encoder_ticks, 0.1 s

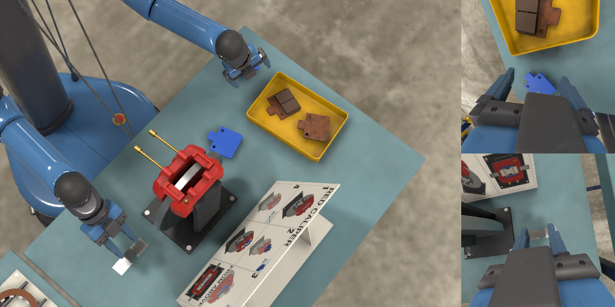R joints 5 0 97 4 -61 -6, 562 -245 125, 57 1 -82, 0 -100 0, 40. L joints 9 4 86 -18 -81 -29, 483 346 68, 12 32 -94, -35 -87 -34, 94. Torso joints 768. Base. Camera 950 -411 1716, -20 30 -93, 77 64 4
2104,2046,3146,2089,1349,1981,40,2149,2095,3029,1846,1130,1715,94,768,0,0,2048

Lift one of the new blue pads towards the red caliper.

2104,2046,3147,2089,1349,1981,40,2170,2076,3049,1871,1140,1794,94,768,0,0,2048
